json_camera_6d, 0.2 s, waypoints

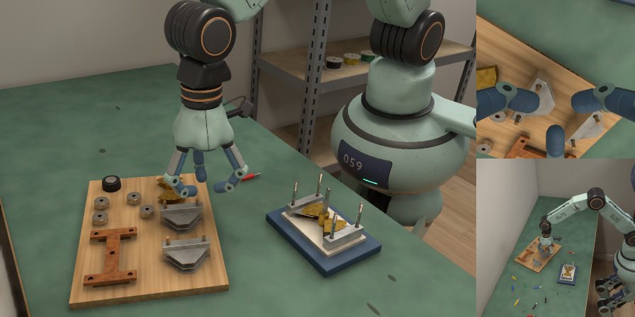R -55 49 710, -1 87 48, 24 47 -85, 32, tips 0 -24 133, 21 12 133, -21 12 133. Base. Camera 497, 3 -86 -52
{"arm": {"position": [-0.055, 0.049, 0.710], "rotation": [0.971, -0.103, 0.215, 0.237, 0.474, -0.848], "gripper": 0.032, "thumb": [0.000, -0.024, 0.133], "index": [0.021, 0.012, 0.133], "middle": [-0.021, 0.012, 0.133]}, "base": [0.000, 0.000, 0.000]}

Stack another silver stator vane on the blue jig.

{"arm": {"position": [-0.087, 0.066, 0.720], "rotation": [0.979, -0.074, 0.189, 0.202, 0.473, -0.857], "gripper": 0.033, "thumb": [0.000, -0.024, 0.133], "index": [0.021, 0.012, 0.132], "middle": [-0.021, 0.013, 0.132]}, "base": [0.000, 0.000, 0.000]}
